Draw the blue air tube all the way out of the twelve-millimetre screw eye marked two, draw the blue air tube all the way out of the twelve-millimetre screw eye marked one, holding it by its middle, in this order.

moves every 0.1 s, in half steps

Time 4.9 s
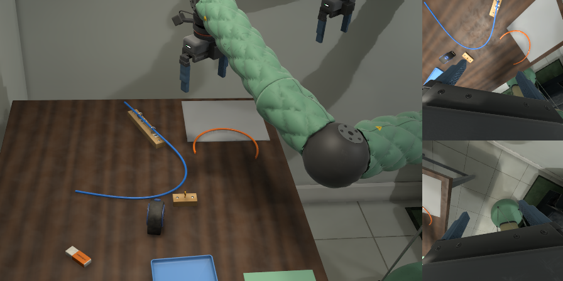C536 R605715684500600500574500567110e708674758 L506700580499600500574501567110e570665471

R504500500 L504498498500500500486
L504508496500504500500
L500524494500512500472
L496548488500520500500
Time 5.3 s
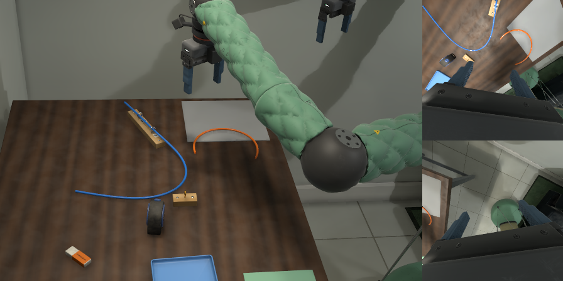C536 R605715684500600500574500567110e708674758 L505704580499600500579501562082e569668470

L494566484500528500486
L494580480500532500500e488548502
L492586480500534500486e496512502
L492586484500534500500e502470504
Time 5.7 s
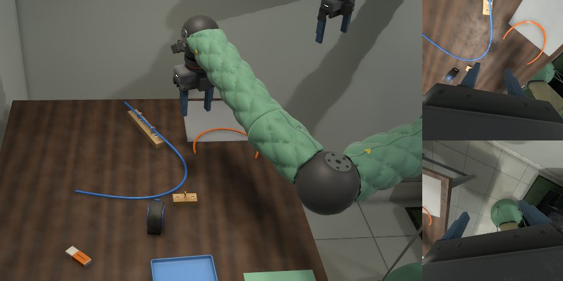C536 R604715684500600500574500567110e708674758 L502722577500600500591500541054e568679468

L494590484500534502486e494488510
L494598486500530502500e484538510
L492598486500526502500e478568510
L494602488500524500500e474580513
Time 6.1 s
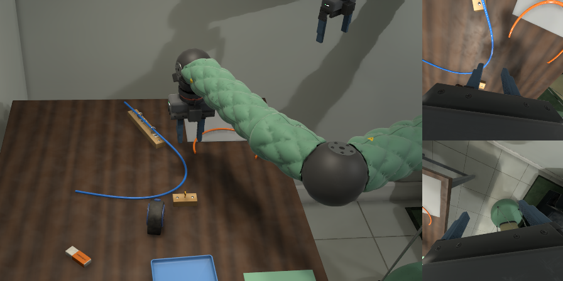C536 R605715684500600500574500567110e709674758 L499744575500600500598500520040e570674468

L496598494500518502500
L500580496500512502500
L504558498
L504530498
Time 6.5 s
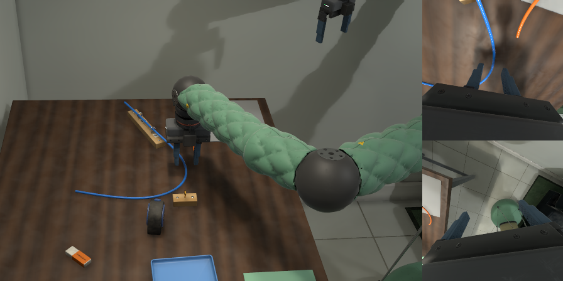C536 R605716684500600500574500567110e709674758 L498759574500600500599500513040e568678469

L504510498
hold
hold
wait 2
L504494498
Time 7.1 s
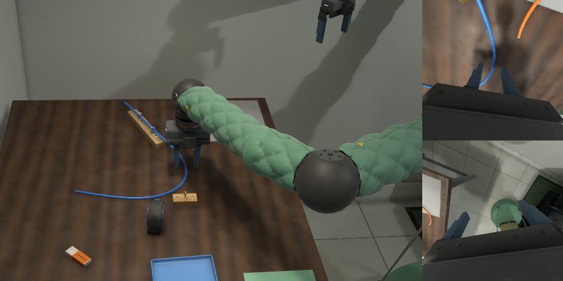C536 R605715684500600500574500567110e709674758 L498761574499600500599501513040e568679469

L506494498
L506494498
hold
hold
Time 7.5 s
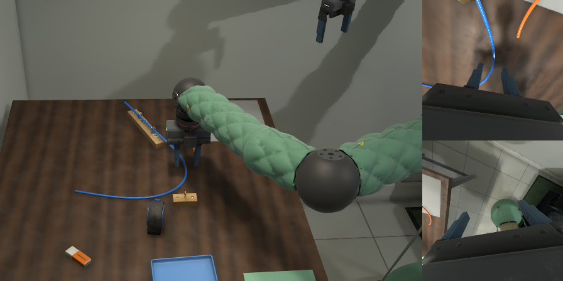C536 R605715684500600500574500567110e709674758 L498761574499600500599501513040e568679469

L504496498500502500486
L506500498
L506504496500498502500
L506506496500496502500
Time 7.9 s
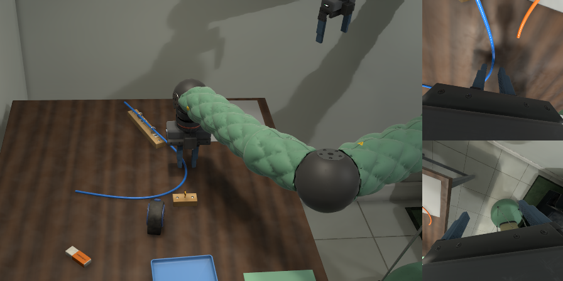C536 R605715684500600500574500567110e709674758 L498762574499600500599501514026e568678469

L506508498
L506508500500498500500
L506508498
L504508498
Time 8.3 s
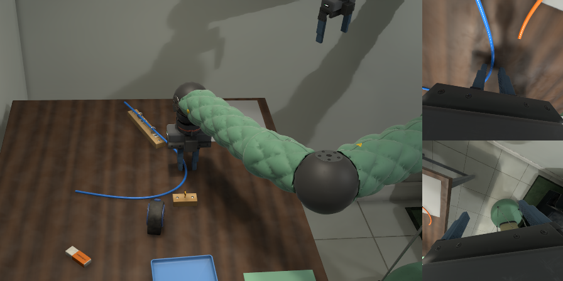C536 R605715684500600500574500567110e709674758 L499764574500600500599500516026e568680469

L504508498
L504508498
L504508496
L504508496
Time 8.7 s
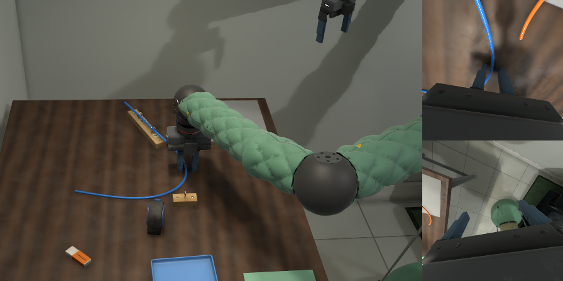C536 R605715684500600500574500567110e709674758 L499766574500600500599500516026e567681469

L504498498
hold
hold
hold
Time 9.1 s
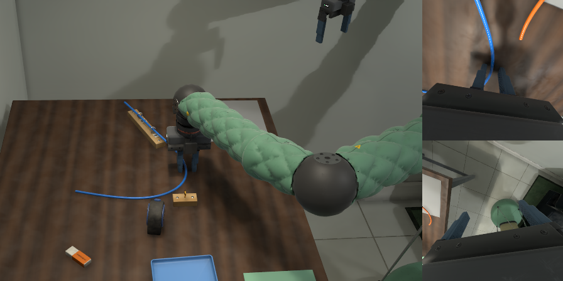C536 R605715684500600500574500567110e708674758 L499766574500600500599500516026e567681469

hold
hold
L504498496500500502474
hold
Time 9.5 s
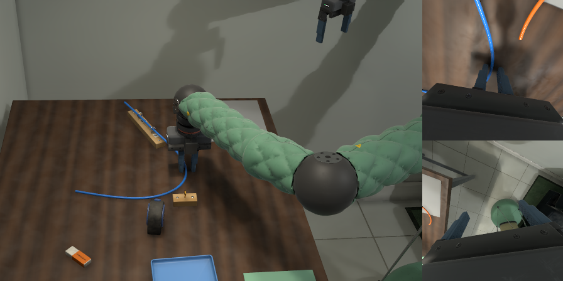C536 R605715684500600500574500567110e708674758 L499766574499600500599501516010e567681469

hold
hold
hold
hold
L502482496
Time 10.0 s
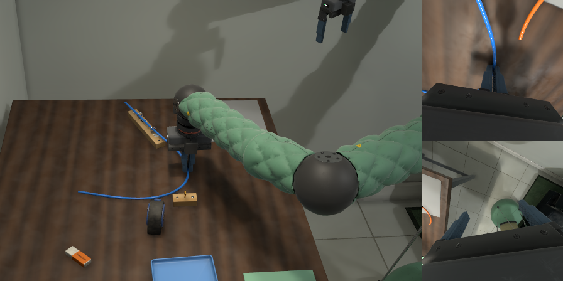C536 R605715684500600500574500567110e708674758 L499766574500600500599500516005e567680469

L502464496
L506442494
L510426490502502500500
L512418482
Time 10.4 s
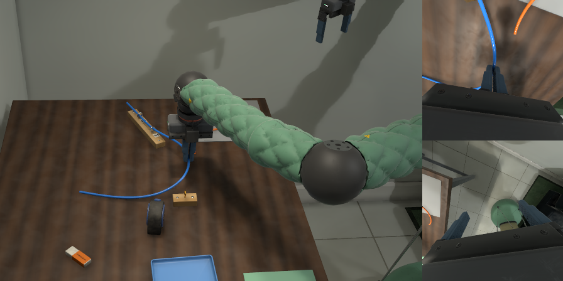C536 R605715684500600500574500567110e709674758 L499753572499600500599501515005e570673468

L515418474500504500500
L519422464500506500500
L523430454500506500500
L527446441500508500500
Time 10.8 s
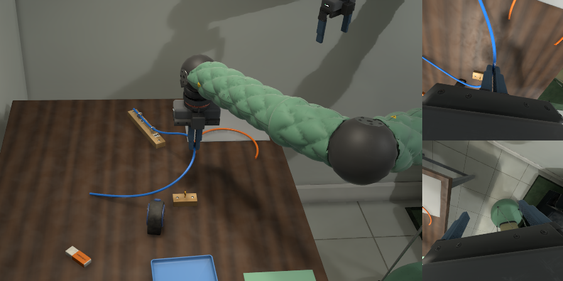C536 R605715684500600500574500567110e709674758 L503738564499600500599501512005e579657464

L533458429500508500500
L535474427500508500500
L534486421498510500500
L536498421498510500500
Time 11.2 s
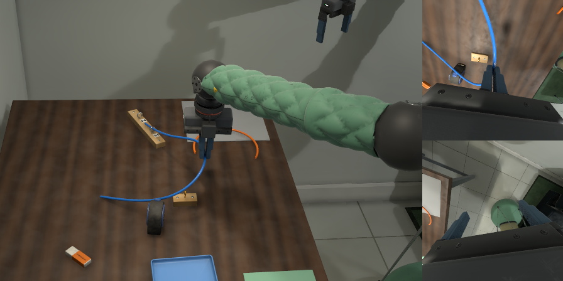C536 R605715684500600500574500567110e709674758 L510734547499600500600501505005e594643457

L534506423500508500500
L535518425500508500500
R504500500 L531530429500508500500
L527548439498508500500e498506498
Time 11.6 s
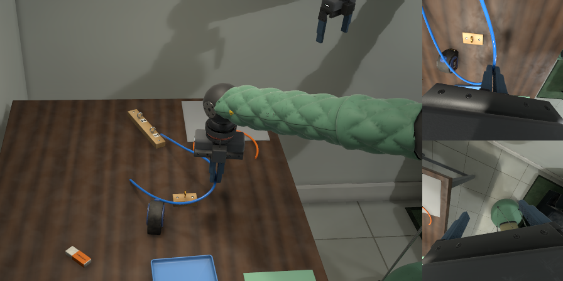C536 R605715684500600500574500567110e708674758 L516739531499600501600501498005e607637451

L523560450498506500500
L519572460498504500500
L515576472500504500500
L512574484
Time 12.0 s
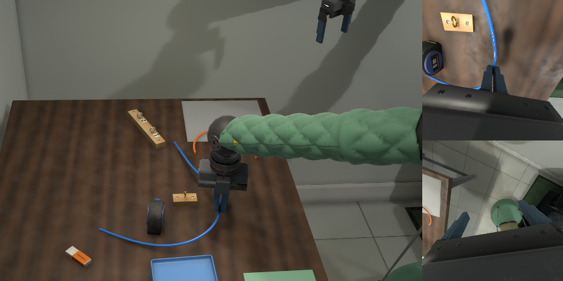C536 R605716684500600500574500567110e708674758 L520755524500600500600500495005e608637450

L508566490
L504550494
L504534498
L504514500
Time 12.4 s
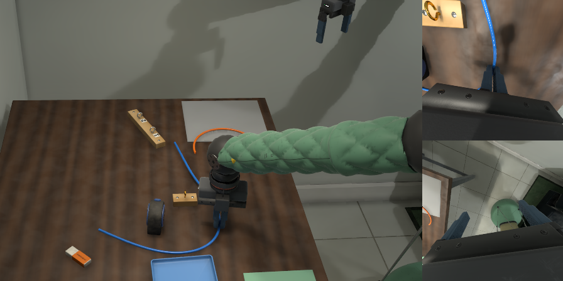C536 R605716684500600500574500567110e709674758 L520766523500600500600500495005e604641451

hold
L502498498
hold
L502498500500500500521
hold
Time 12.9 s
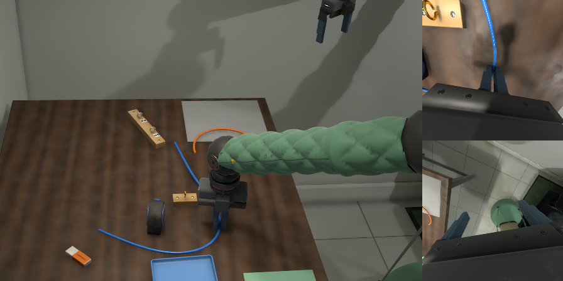C536 R605716684500600500574500567110e709674758 L520766523500600500600500495017e604641451

hold
hold
L502496498500500502524
L502482498
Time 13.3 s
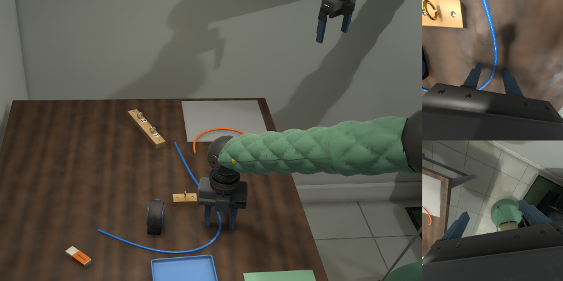C536 R605716684500600500574500567110e709674758 L520765522499600500600501495050e604641451

L502464500500500500500
L504442500
L504426500
L502420500
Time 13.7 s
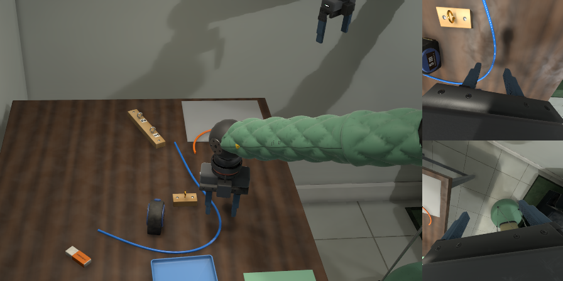C536 R605716684500600500574500567110e709674758 L520752522499600500600501495050e609637450

L502422500
L502440500
L502460500
L502480500
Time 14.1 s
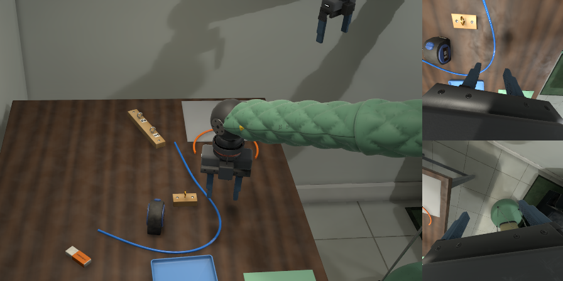C536 R605716684500600500574500567110e708674758 L520741523499600500600501495050e614634449

hold
hold
hold
hold
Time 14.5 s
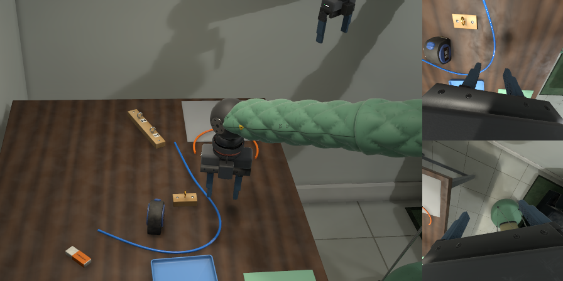C536 R605716684500600500574500567110e708674758 L520741523500600500600500495050e614634449

hold
hold
hold
hold
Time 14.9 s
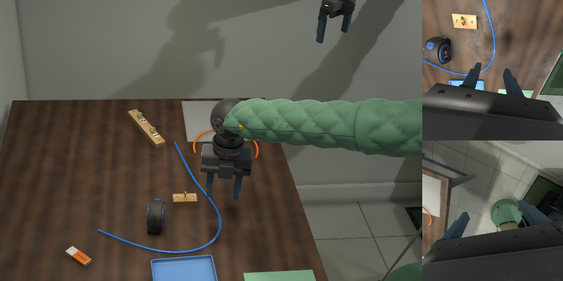C536 R605716684500600500574500567110e708674758 L520741523499600500600501495050e614634449

done
